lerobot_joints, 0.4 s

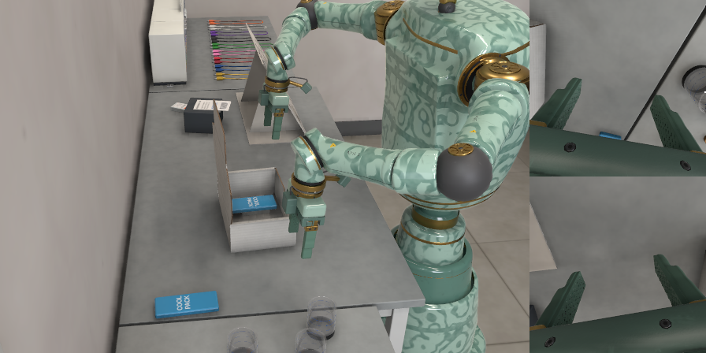R joints 83 66 -91 126 100 -95 91, 396 -278 116, 10 0 -100, 0 100 0, 80. L joints 91 51 -97 108 106 -91 85, 477 243 115, 8 -1 -100, 0 100 -1, 80. Torso joints 328. Base. Camera 800 1172 856, -22 -83 -51, -97 25 1
{"right_j1.pos": 83.3, "right_j2.pos": 66.0, "right_j3.pos": -91.3, "right_j4.pos": 126.5, "right_j5.pos": 100.5, "right_j6.pos": -95.0, "right_j7.pos": 90.8, "right_grip.pos": 72, "left_j1.pos": 91.0, "left_j2.pos": 51.1, "left_j3.pos": -97.3, "left_j4.pos": 107.6, "left_j5.pos": 105.7, "left_j6.pos": -91.5, "left_j7.pos": 85.2, "left_grip.pos": 73, "t1.pos": 327.8, "forward.pos": 0.0, "left.pos": 0.0, "turn_left.pos": 0.0}

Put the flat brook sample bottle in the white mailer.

{"right_j1.pos": 83.3, "right_j2.pos": 65.9, "right_j3.pos": -91.3, "right_j4.pos": 126.3, "right_j5.pos": 100.5, "right_j6.pos": -95.0, "right_j7.pos": 90.7, "right_grip.pos": 72, "left_j1.pos": 90.9, "left_j2.pos": 51.0, "left_j3.pos": -97.3, "left_j4.pos": 107.3, "left_j5.pos": 105.7, "left_j6.pos": -91.5, "left_j7.pos": 85.1, "left_grip.pos": 73, "t1.pos": 327.9, "forward.pos": 14.7, "left.pos": -84.6, "turn_left.pos": 12.4}
